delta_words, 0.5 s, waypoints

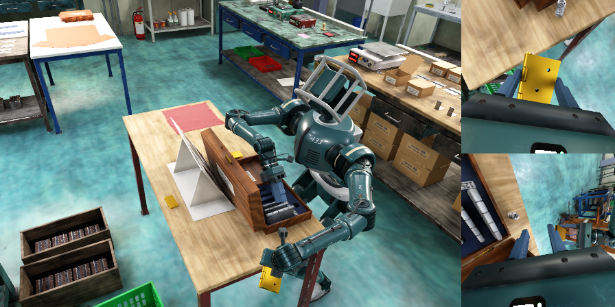R 205 880 937, 31 71 -64, 30 -71 -64, 38. L 164 961 704, -5 87 49, 95 19 -24, 67. Base. Camera 1066, 1 58 81, 100 -2 0

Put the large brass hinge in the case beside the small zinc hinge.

R away 1 L right 90 up 22 away 40 tipaway 9 cw 26 tipleft 15 close 10 B500500500
